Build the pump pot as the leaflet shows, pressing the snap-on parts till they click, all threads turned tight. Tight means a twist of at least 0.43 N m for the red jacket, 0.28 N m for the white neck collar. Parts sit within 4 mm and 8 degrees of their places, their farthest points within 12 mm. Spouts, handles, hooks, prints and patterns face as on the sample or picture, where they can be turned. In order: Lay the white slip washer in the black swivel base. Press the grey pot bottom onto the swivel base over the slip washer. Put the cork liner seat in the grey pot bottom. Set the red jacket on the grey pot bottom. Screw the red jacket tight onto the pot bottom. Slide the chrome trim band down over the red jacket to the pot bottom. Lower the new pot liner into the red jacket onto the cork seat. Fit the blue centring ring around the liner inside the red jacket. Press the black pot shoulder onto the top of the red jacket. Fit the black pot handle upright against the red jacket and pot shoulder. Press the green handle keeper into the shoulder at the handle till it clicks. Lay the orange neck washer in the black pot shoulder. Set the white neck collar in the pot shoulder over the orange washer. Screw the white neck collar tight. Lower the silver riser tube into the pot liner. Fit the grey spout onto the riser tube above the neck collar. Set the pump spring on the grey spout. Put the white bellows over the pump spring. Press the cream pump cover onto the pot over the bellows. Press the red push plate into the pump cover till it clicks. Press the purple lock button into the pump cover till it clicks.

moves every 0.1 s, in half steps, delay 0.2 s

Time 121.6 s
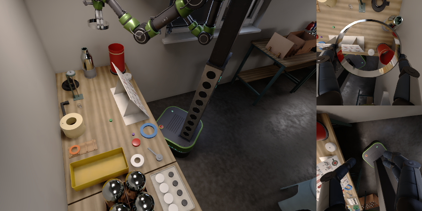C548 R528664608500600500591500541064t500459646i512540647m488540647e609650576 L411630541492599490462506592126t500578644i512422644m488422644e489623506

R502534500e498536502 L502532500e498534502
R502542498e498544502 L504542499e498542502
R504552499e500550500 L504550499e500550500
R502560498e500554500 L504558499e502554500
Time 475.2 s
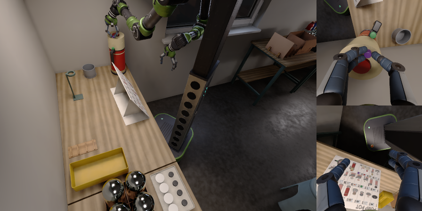C548 R535687521500600500581500442092t500445646i512554647m488554647e598633582 L425667575503600500402503480011t500514646i512487647m488484647e487619505

L537474506499500504500i500488500m500491500
L547492508499500504500i500492500
L543504507499500504500
L530508503
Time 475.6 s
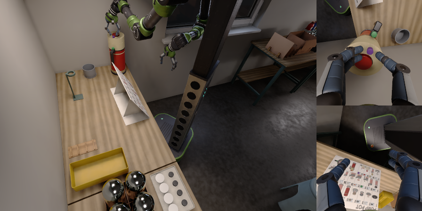C548 R535687521500600500581500442092t500445646i512554647m488554647e598633582 L427662575502600500402502480033t500526646i512476647m488475647e488619505

L516504501500500502500
hold
hold
hold
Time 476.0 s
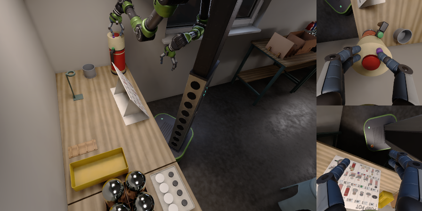C548 R535687521500600500581500442092t500445646i512554647m488554647e598633582 L433663577500600500402500480039t500529646i512473647m488473647e491621505

L500502498
L500506498
L500510498
L500508498
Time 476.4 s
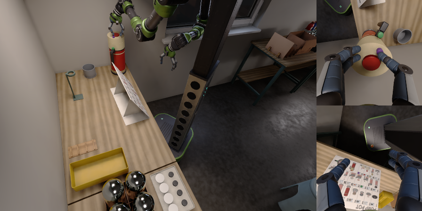C548 R535687521500600500581500442092t500445646i512554647m488554647e598633582 L433663577500600500402500480039t500529646i512473647m488473647e491621505

hold
hold
L500508498
L502510498
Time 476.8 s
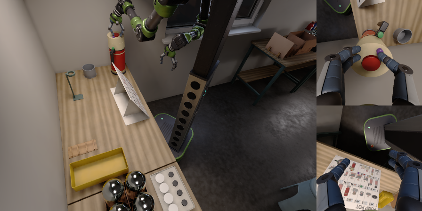C548 R535687521500600500581500442092t500445646i512554647m488554647e598633582 L433664577499600500402499480039t500529646i512473647m488473647e491621505

Lt500499500
Lt500501500
Lt500501500
hold
L503508496t500500501
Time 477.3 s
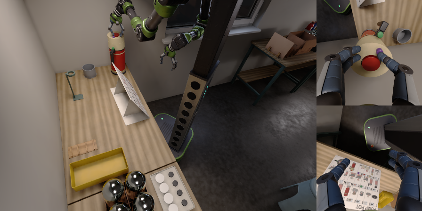C548 R535687521500600500581500442092t500445646i512554647m488554647e598633581 L433664577499600500402499480038t500528645i512473647m488473647e491621505

hold
L503510496
L503514496
L505516497
L505516497t500501501
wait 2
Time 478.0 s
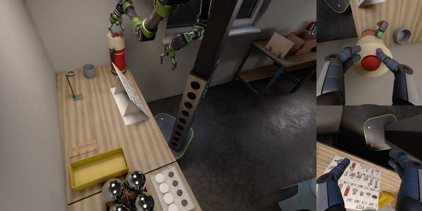C548 R535687521500600500581500442092t500445646i512554647m488554647e598633581 L433664577498600500402498480038t500528645i512473647m488473647e491621505

L505518497
L505520497
L505524497
hold
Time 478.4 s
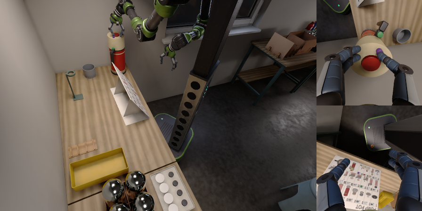C548 R535687521500600500581500442092t500445646i512554647m488554647e598633581 L433664577498600500402498480038t500528645i512473647m488473647e491621505

L504524499
hold
Lt500501502
hold
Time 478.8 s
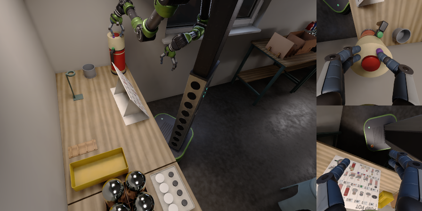C548 R535687521500600500581500442092t500445646i512554647m488554647e598633581 L433664577497600500402497480038t500528645i512473647m488473647e491621505

hold
L503504496t500502502
L503486494
L501466494
L499452494
L501454494t500499499
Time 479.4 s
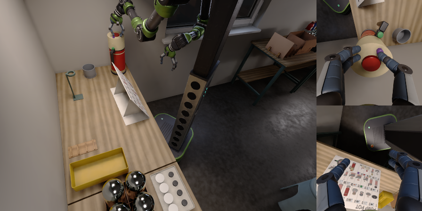C548 R535687521500600500581500442092t500445646i512554647m488554647e598633581 L433664577498600500402498480039t500529647i512473647m488473647e491621505

hold
hold
hold
hold
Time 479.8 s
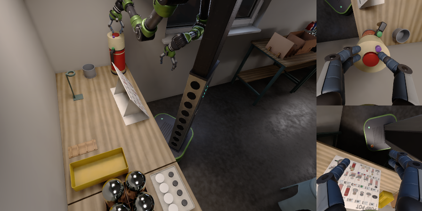C548 R535687521500600500581500442092t500445646i512554647m488554647e598633582 L433658576500600500402500480039t500529646i512473647m488473647e491621505

hold
hold
L519492473
L537484448
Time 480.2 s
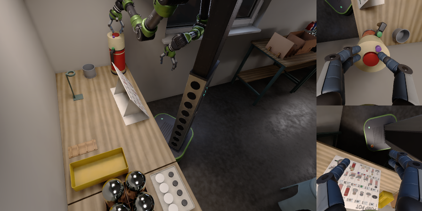C548 R535687521500600500581500442092t500445646i512554647m488554647e598633582 L433657576500600500402500480039t500529646i512473647m488473647e491620506

L557478418
L569472402
L575470391
L578468390
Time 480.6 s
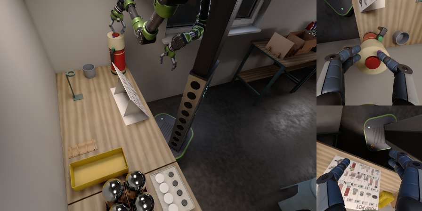C548 R535687521500600500581500442092t500445646i512554647m488554647e598633582 L438655570500600500402500480039t500529646i512473647m488473647e494625500

L573470395
L565474406
L554478422
L543484440
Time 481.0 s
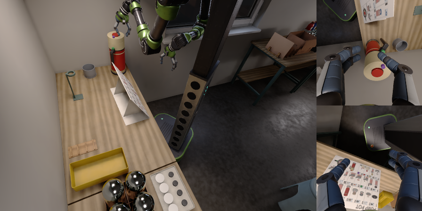C548 R535687521500600500581500442092t500445646i512554647m488554647e598633582 L450650553499600501402499480039t500529646i512473647m488473647e502634487

L527490462
L514494480
hold
hold
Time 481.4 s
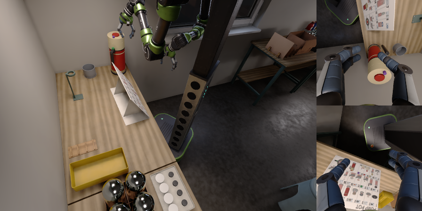C548 R535687521500600500581500442092t500445646i512554647m488554647e598633581 L457648542500600500402500480039t500529646i512473647m488473647e506637480

hold
hold
hold
hold
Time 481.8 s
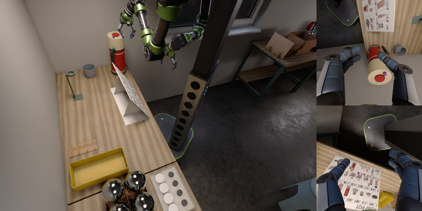C548 R535687521500600500581500442092t500445646i512554647m488554647e598633581 L458647542500600500402500480039t500529646i512473647m488473647e507637479

hold
hold
hold
hold
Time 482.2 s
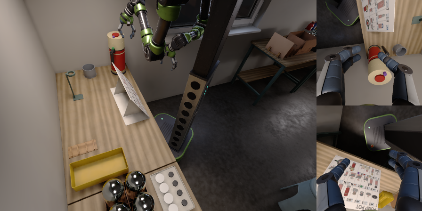C548 R535687521500600500581500442092t500445646i512554647m488554647e598633582 L458647542500600500402500480039t500529646i512473647m488473647e507637479

hold
hold
hold
hold
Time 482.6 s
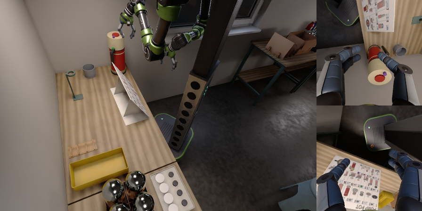C548 R535687521500600500581500442092t500445646i512554647m488554647e598633581 L458647542500600500402500480039t500529646i512473647m488473647e507637479

done
